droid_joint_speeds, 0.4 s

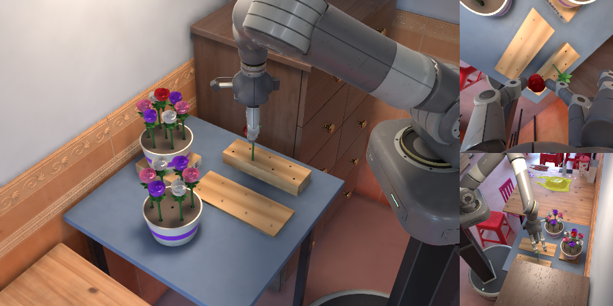R joints -10 56 -70 124 50 64 -21, 361 -328 1008, -1 -4 -100, -12 -99 4, 33, tips 0 -29 176, 30 118 162, 0 27 178, -30 117 163. Torso joints 891. Base. Camera 574 713 1827, -11 -75 -65, -99 15 0

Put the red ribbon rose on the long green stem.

[0.41, 0.00, 0.00, -0.30, -0.21, 0.15, -0.14, 0.80, 0.000, 0.000, 0.000, 0.000, 0.006, -0.004, 0.000, 0.000, 0.000, 0.000, 0.004, -0.002, -0.002, 0.000, 0.000, 0.000]
